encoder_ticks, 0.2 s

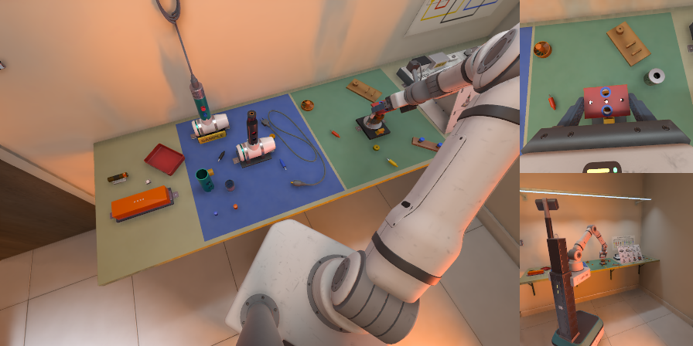R joints 4 46 90 44 33 -87, 731 43 113, 32 36 -87, 75 -67 0, 78. Torso joints 528. Base. Head 28 63. Camera -20 180 739, 40 21 -89, 47 -88 0
2089,2574,3067,2549,2426,1059,78,528,0,0,2048,2364,2764

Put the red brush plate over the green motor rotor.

2089,2580,3067,2556,2421,1050,68,528,0,0,2048,2364,2764
